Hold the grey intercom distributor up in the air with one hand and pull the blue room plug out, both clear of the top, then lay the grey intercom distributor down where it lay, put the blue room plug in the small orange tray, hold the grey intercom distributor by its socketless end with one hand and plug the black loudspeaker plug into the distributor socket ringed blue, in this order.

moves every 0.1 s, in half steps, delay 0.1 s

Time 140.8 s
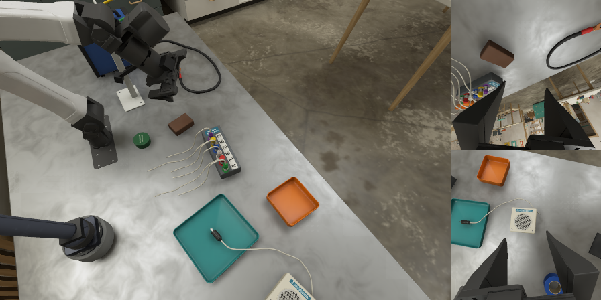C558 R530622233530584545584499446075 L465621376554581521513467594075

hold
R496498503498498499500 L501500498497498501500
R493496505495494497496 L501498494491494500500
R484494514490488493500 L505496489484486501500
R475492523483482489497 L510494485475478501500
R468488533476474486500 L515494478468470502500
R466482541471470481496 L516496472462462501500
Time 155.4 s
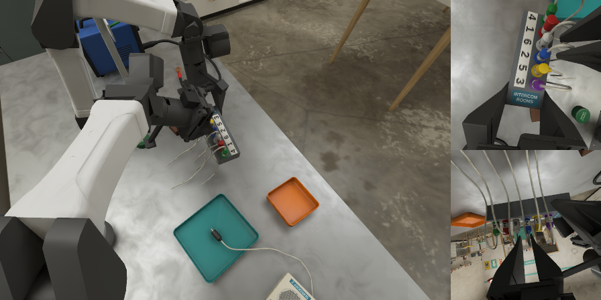C558 R492615336571558539463484591017 L491630353514594469411498455060

hold
hold
R496496507507500504500
R498500508509500504500
R502508510
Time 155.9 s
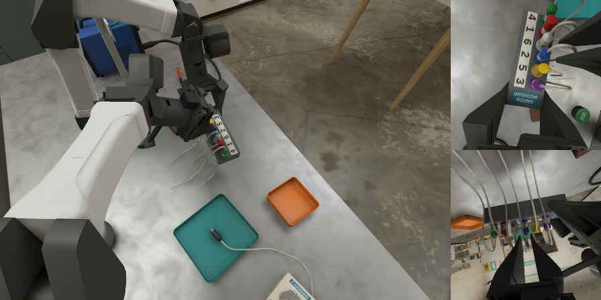C558 R492616337570558541462482591017 L491630353514594469411498455060

R506516514508498506500
R509522518
R511526519504498504500
R508524520
R506522519502496501500
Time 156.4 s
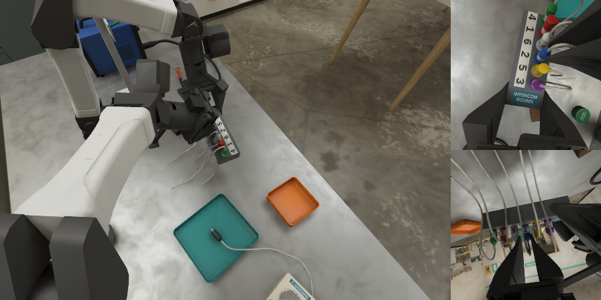C558 R494619338569559541463479591017 L491630353514594469411498455060

R505514513
hold
hold
hold
hold
hold
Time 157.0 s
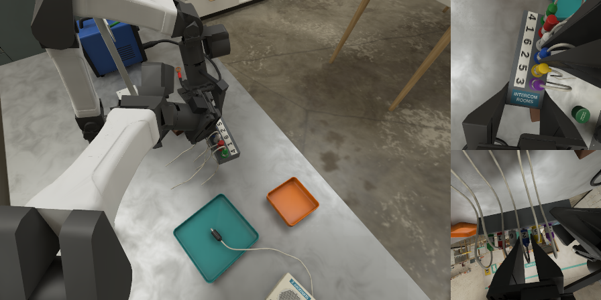C558 R495621340569559542462479590017 L491630353514594469411498455060

R500504504500498500482
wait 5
R501488512505500498500 L500498496497498501500
R504476515510500498500 L496504500500498504500
R506462519515502496500 L491512505504498506500
R511450523519504494500 L487518509506498510500
R512446521518506491500 L486518511509498509500
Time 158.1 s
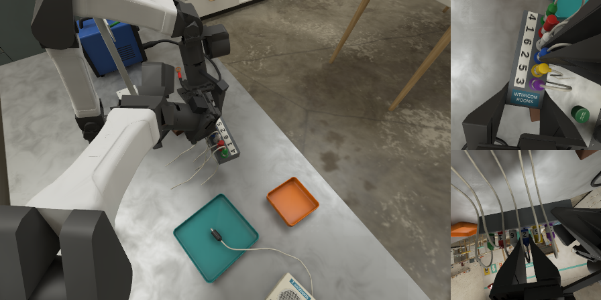C558 R495621339569559542462479590012 L491630353513594470411497454060

R514444520516508490500 L487516513512498508500
R515450519516510490500 L488512512513498506500
R514470507508510493500 L494500504507498504500
R511484501 L497496501505498503500
R507490499499508497500
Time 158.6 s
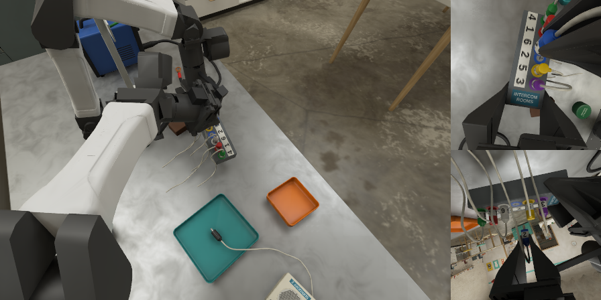C558 R496614342572553544464475590012 L489633355509597477411497454060

R504496496
hold
hold
hold
hold
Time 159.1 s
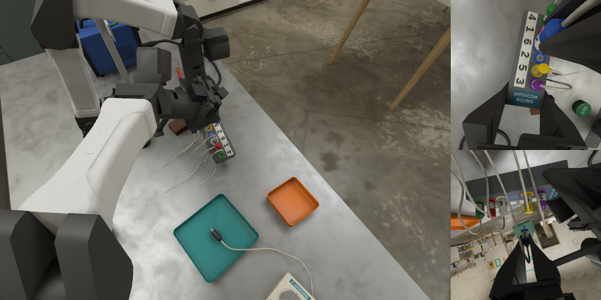C558 R497612342573553543465475590012 L488633356508598479412497453060

R497500487499502502500 L506488487490502488500
R494496475501502507500 L510488480483504480500
R499490457502504514500 L507492468471508472500
R508480444505508522500 L511498454460510467500
R526476439508512533500 L519508452457512465500
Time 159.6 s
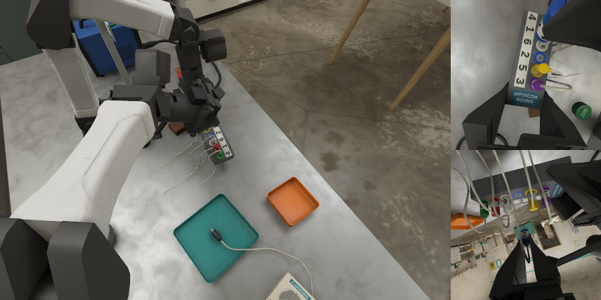C558 R497612339573555542467474591012 L487634355511596475412498453060

R547480436510518543500 L529518454460510467500
R559488435510520552500 L542524460467508472500
R560500436508520555500 L551530469
R557510439508518560500 L552528476484502483500
R556516441508518562500 L546526483
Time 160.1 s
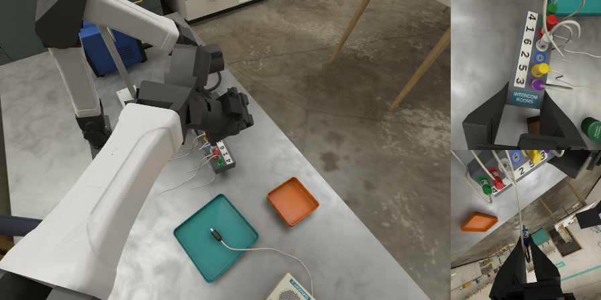C558 R510607328564567537486463592012 L489642349518590460410499457060

R552514443508518562500 L536520486
R549508446509518563500 L525514490
R549508446509518563500 L513514495494498495500
R551512442509518563500 L504516497496498498513
R549514442511516563500 L501514498498500499500
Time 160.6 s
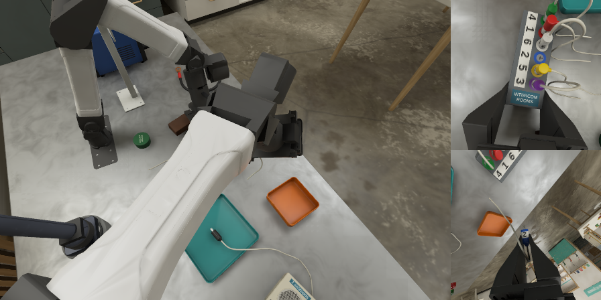C558 R526608317546582534512456589012 L493647349520589459410501457060

R547516441511516563500
R544518446511516563500
R544520452511518563500
R531538460510518565500 L502502501
R517558466510520565500 L501502503502500501500
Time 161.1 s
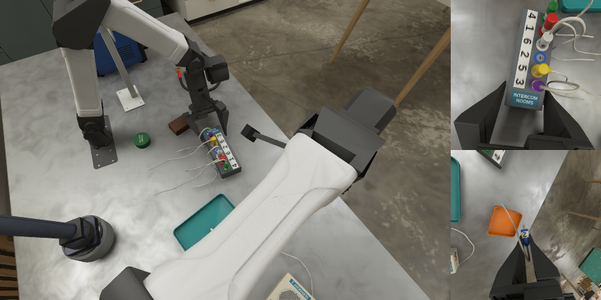C558 R541611306523591536537458583012 L493648349520589458410500457073

R507576477513520564500 L498496508507500504500
R507582486516520562500 L494490517514502507500
R510586494518522558500 L489488523520502510500
R512584499517522555500 L483488525522502513500
R513568504517520546500 L481494520
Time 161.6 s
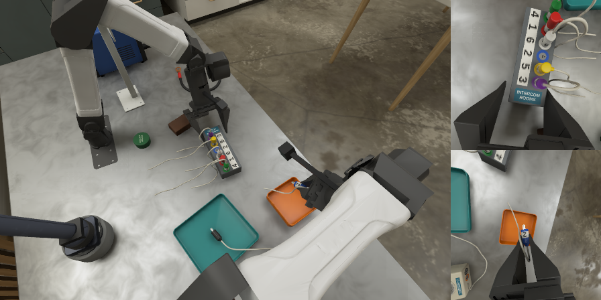C558 R545626300495592539560472575012 L493647351519591463410502457073

R512548508516516535500
R508524511515512523500
hold
L496498503504502502500
hold
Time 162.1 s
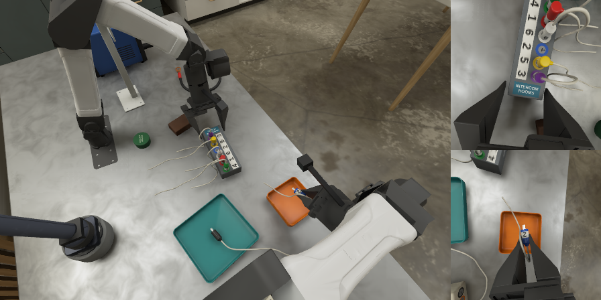C558 R547635300483587545570479568012 L491646352515594468409500458073

hold
R498512504501500503500
R496528503499498502500
R493548501496496503500
R494560499
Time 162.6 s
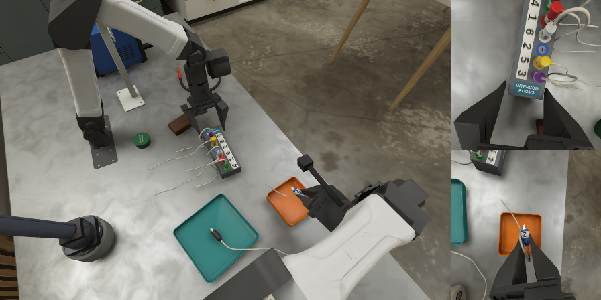C558 R546636300481587546571480568012 L491646352514594468409500458073

R496566498497496501500
R498566499
R504556500
R506542501
R508528502501498494500
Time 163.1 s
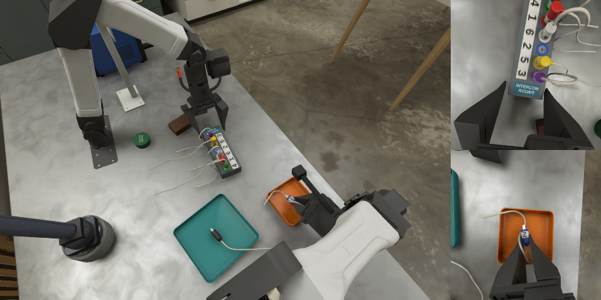C558 R545647299478587544571483569012 L491646352514594468409500458073

R506518501500498496511
hold
R508518497496498494500
hold
hold
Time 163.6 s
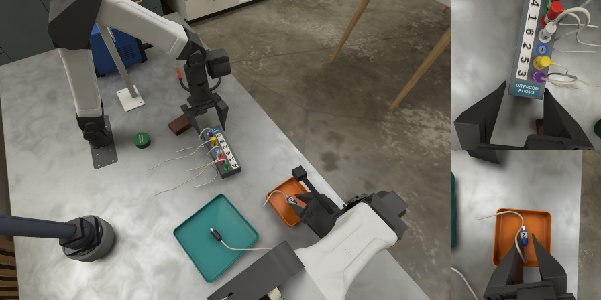C558 R545647300478586546571481568023 L491646352514594468409500458073

hold
R503502490496498496500 L500506496498500499500
R504484488497498496500 L502512492494500499460
R504466482498498499500 L502512492494500499460
R502448479500498500500 L504508493495500497460
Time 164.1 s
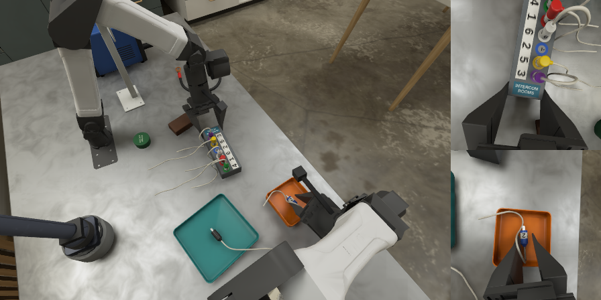C558 R546647300479586546571481568023 L491647352514594468409499458060

R487434471500498504500 L504508493496500498490
R468428466500500509503 L504506493496500498490
R443432463501500512500 L504506493498500499490
R418440462502502514500
R393456459501504516500
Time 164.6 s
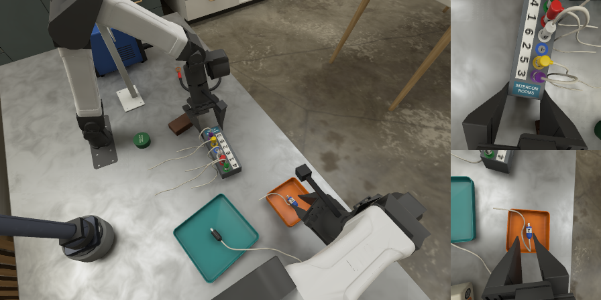C558 R543636295478586546571482568026 L491647352515593467410499457060

R378474458501504516500
R372492457503508517500
R372504461504508515500
R375512465504508515500
R384514469505508513500
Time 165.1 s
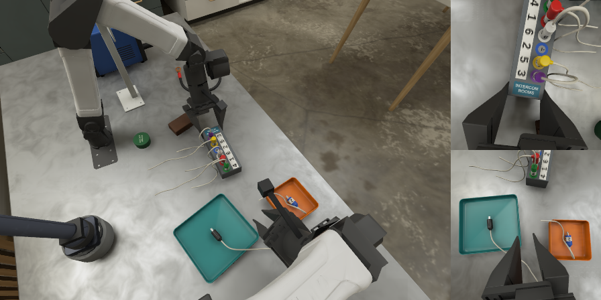C558 R518633285469584544574492567026 L491647352515593467410499457060

R397518474505508512500
R413520477505508509500
R436518484
R459514493505506503500
hold
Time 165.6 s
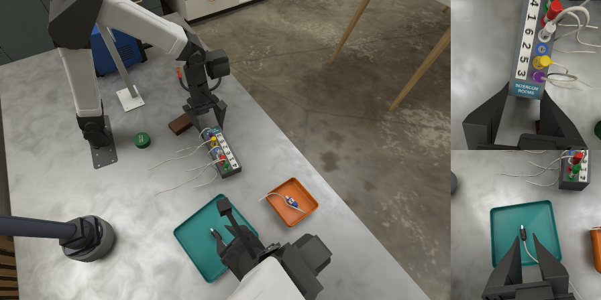C558 R498637278463581545576499565026 L491647352515593467410499457060

R495502506
hold
hold
hold
hold
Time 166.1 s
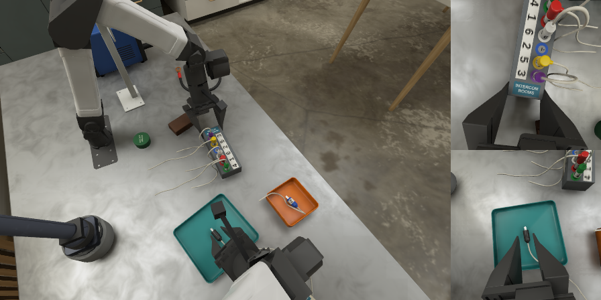C558 R497638278464581546577497564026 L491647352515593467410499457060

hold
hold
hold
hold
hold
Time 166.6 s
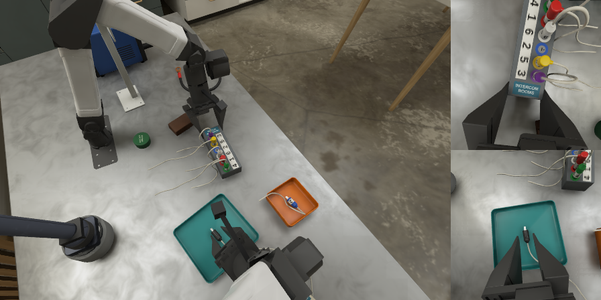C558 R497638278464581546577497564026 L491647352515593467410499457060

hold
hold
R499508502499502502500
R498522499496500500500
R497534501
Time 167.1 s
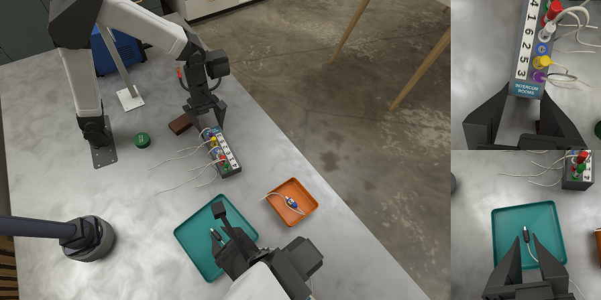C558 R497638278464581546577497564026 L491647352515593467410499457060

R497542501
R502546501
R505546503497502496500
R507542504
R509534504
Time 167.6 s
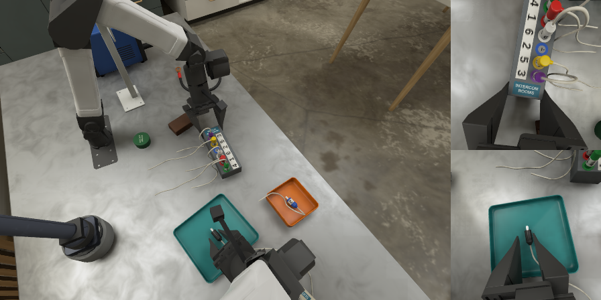C558 R495646278462581544576500565026 L491647352515593467410499457060

R509524504
R509518504
hold
hold
hold
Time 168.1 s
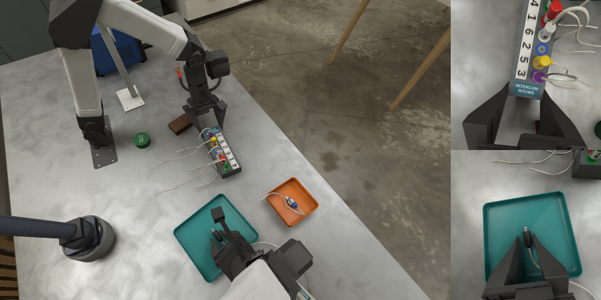C558 R495648278463581545577499564026 L491647352515593467410499457060

R505502498497500496500
R505496498497498496500
R508498497
R508502497
R510506498500498496500
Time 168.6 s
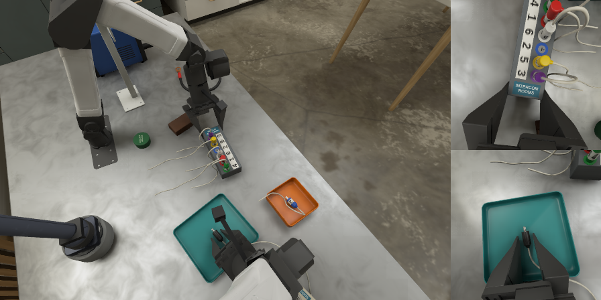C558 R496648279464582545577499564026 L491647352515593467410499457060

R510508498501498494500
R511506501
hold
hold
hold
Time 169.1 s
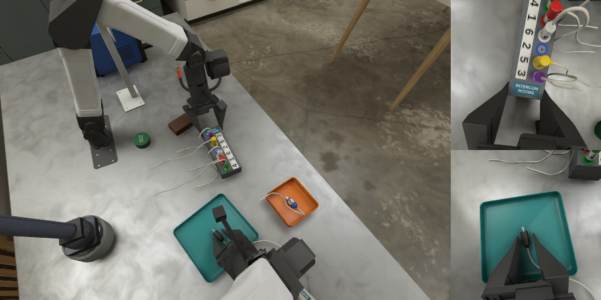C558 R497648279464582545577498564026 L491647352515593467410499457060

hold
hold
hold
hold
R505504498499498497473
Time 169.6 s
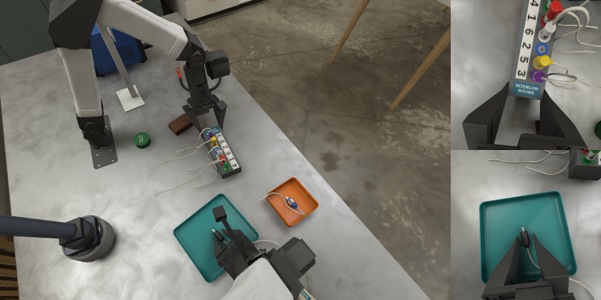C558 R497648279465582545576498564026 L491647352515593467410499457060

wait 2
R503504499
R503502499
R502492501498496495500
R501480503497494492500
R500460504497492487500
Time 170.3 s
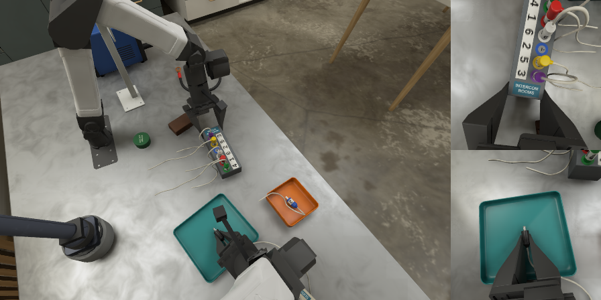C558 R497648279464582545576497565013 L491647352515593467410499457060

R496444504495488482500
R492434507493486479500
R491428509490482475500
R490432515487482471500
R492440521486482469500
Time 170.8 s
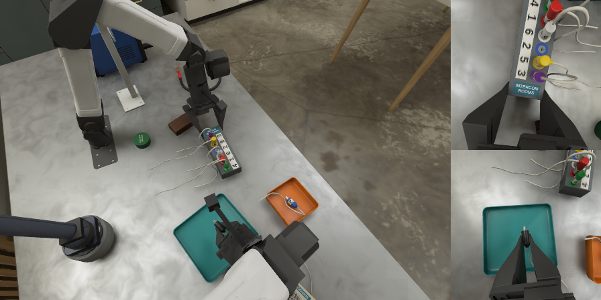C558 R498637282472585544571488570013 L491647352515593467410499457060

R491452527485480463500
R495466533482478460500
R499472538484476456500
R502476541483474454500
R506478543485474450500
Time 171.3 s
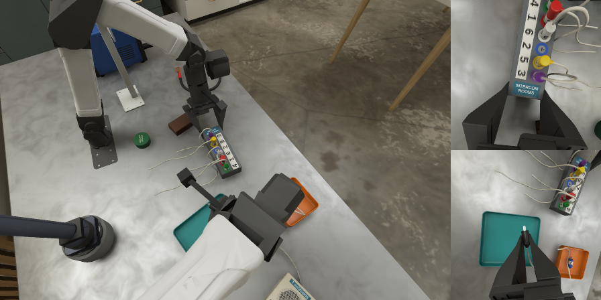C558 R496626290485592537555476580013 L491647352515593467410499457060

R507478546485472448500
R508476546486472446500
R511474550486472446500
R512478557487472445500
R514482563490472444500
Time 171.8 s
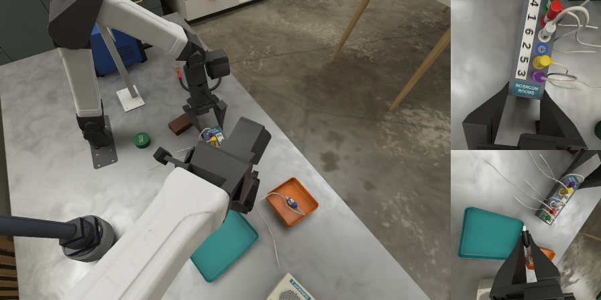C558 R495620302506594533531467589013 L491647352515593467410499457060

R514490563490472444500
R515496561490472444500
R515498561491472442500
R515498561493472443500
R514496563493470443500
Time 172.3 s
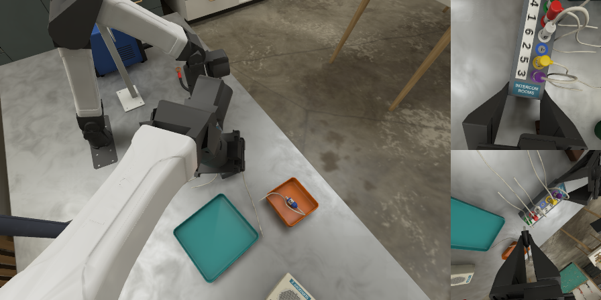C558 R494618314528591532504466594013 L491647352515593467410499457060

R513496564493470441500
R512494566493470441500
R512496566493470441500
R513500564493472443500
R516510559492472445500
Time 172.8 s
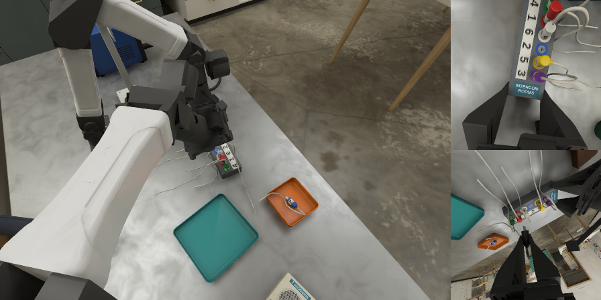C558 R492618325548580535477473593013 L491647352515593467410499457060

R517518551493472445500
R520526546494474448500
R522532537496476454500
R523534534500478460500
R521526530503484466500
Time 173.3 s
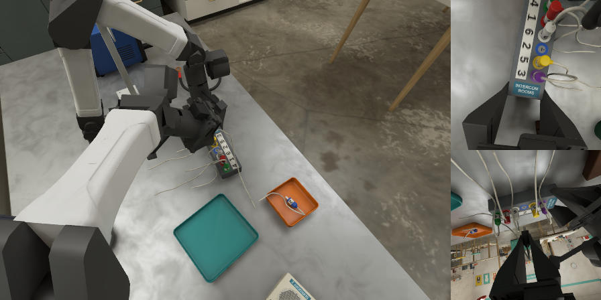C558 R492624333562568540456488589013 L491647352515593467410499457060

R518516527504488473500
R514502525505492480500
hold
hold
hold
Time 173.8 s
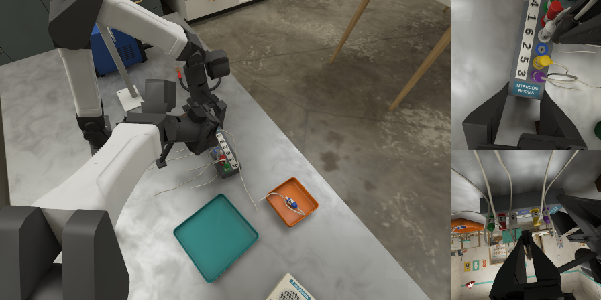C558 R494628336567559545448495585013 L491647352515593467410499457060

hold
hold
R503502504504496497500
R503504504505492498500
R502512505508488497500
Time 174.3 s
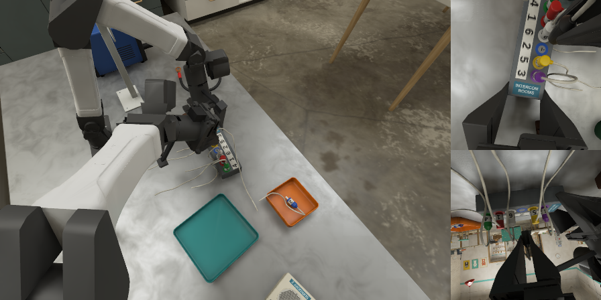C558 R495628336568558545447495585013 L491647352515593467410499457060

R499514511511484496500
R499520515
R500524518
R500518518507492499500
R500512518
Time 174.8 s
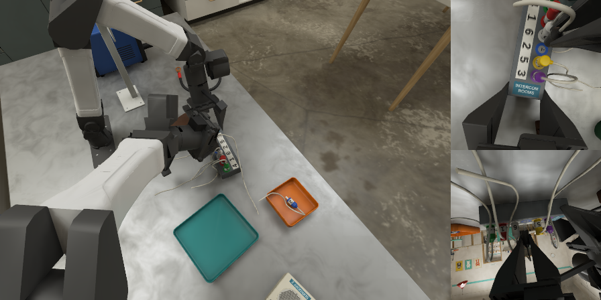C558 R495634335566556550443495582013 L491647352515593467410499457060

hold
hold
hold
hold
R498506504
R498510504
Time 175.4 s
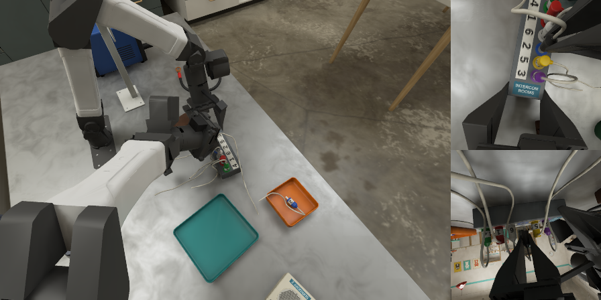C558 R495634337566555552442493581013 L491647352515593467410499457060

R499518502497498501500
R497522501496498500500
R496526498493498501500
R496528494492498503500
R494534490489496504500
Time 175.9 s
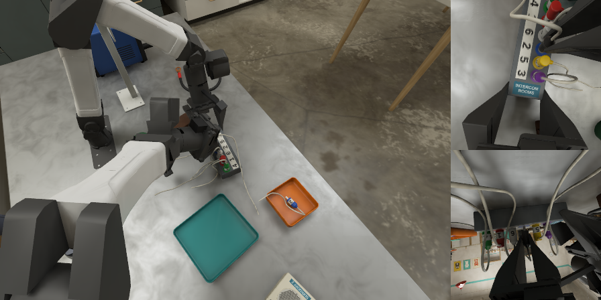C558 R495636337566555551442495581013 L491647352515593467410499457060

R492540485487496505500
hold
R492536485
hold
hold
R493536483485496504500
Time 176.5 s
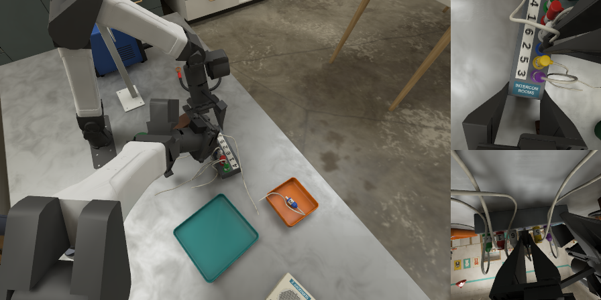C558 R495638336566555551442496581013 L491647352515593467410499457060

R494540481484496501500
R492550476481494502500
R490558471480494504500
R488560465478494505500
R485564462474494507500
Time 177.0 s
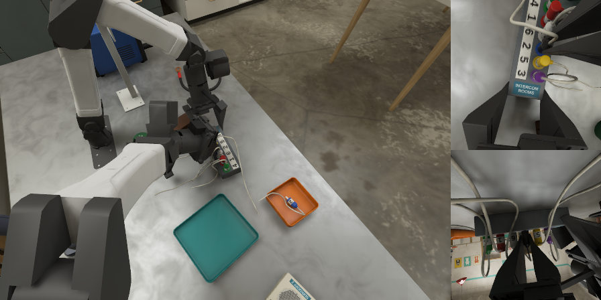C558 R495639336568554550442497581013 L491647352515593467410499457060

R485564462
R485562463473492509500
R490546471478494509500
R492530480483494507500
R496510489490496506500
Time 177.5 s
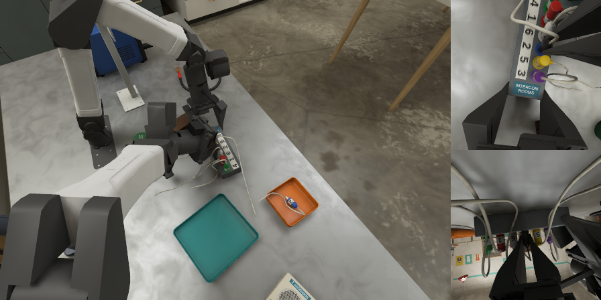C558 R495639336569553550442497582013 L491647352515593467410499457060

R500494496496496504500
R501480503501498503500
R503470508506500501500
R502470510507500499500
hold
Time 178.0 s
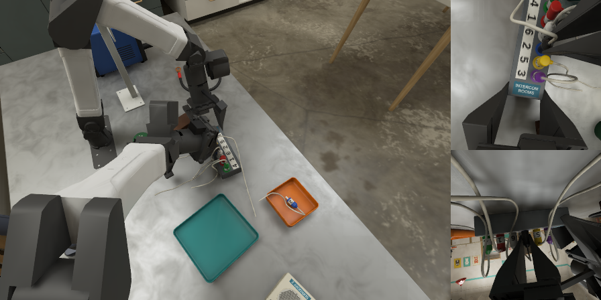C558 R495638336568554550442497581013 L491647352515593466410499457060

hold
R505476513
R505478513
R505488509505500498500
R504498506503500499500
R503502504501500498500
R502504501501500498510
R502504501501500498505
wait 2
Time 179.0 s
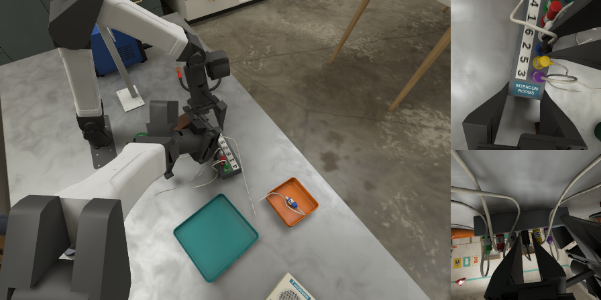C558 R495638336568554550442497581022 L491647351515593466410499457060

R502498501
R499494497
R493486492500502500500
R485476486
R479466479
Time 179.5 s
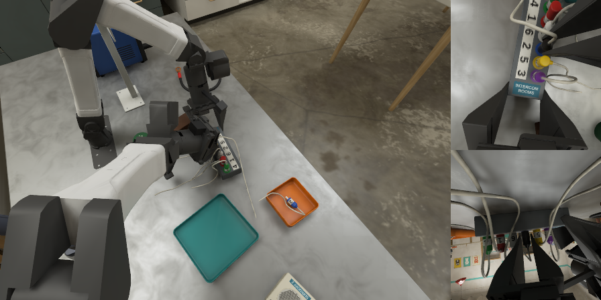C558 R495637336567554550442497581018 L491647351515593466410499457060

R468452475500504500500
R460442467500504500500 L502508501500500500515
R456438454
R458436435496506498509 L502506501
R473440415
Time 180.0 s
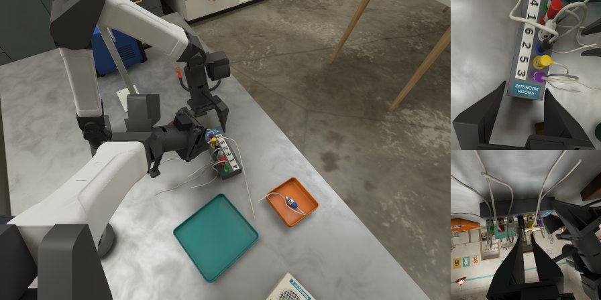C558 R487627333566553553441495580022 L491648351515593466410499457075

R489448401492506498503
R500458404
R507470419491502500500 L500500500
R506486443 L497488501
L496472504
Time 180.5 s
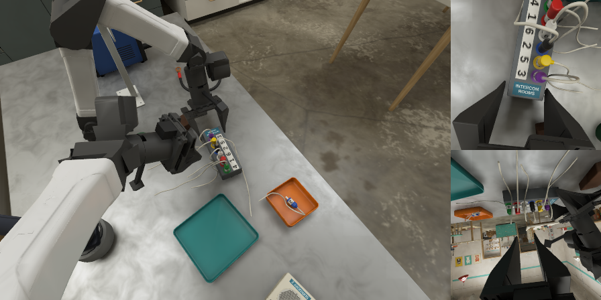C558 R485617319567553551442496581030 L492648351515593466410499457075

L495450506501502498500
R501504489496500500500 L494428508
R501502494 L490408506
L485394504
L479402498
